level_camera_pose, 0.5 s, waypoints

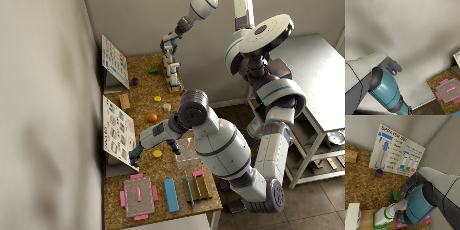R -56 1145 1705, 0 100 1, -95 0 32, 39, tips 22 28 153, 33 87 154, 9 87 154. L -74 764 530, 0 100 0, 98 0 21, 119, tips 21 14 152, 30 -130 154, 6 -130 154. Base. Camera 1398, -2 73 68, 100 3 0
R486786676500600501405500532039t500500500i500500500m500500500 L482691383500600500598500521119t500500500i500500500m500500500 B500500500

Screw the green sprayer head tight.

R486786676500600501407500464038 L481691382500600500598500521119
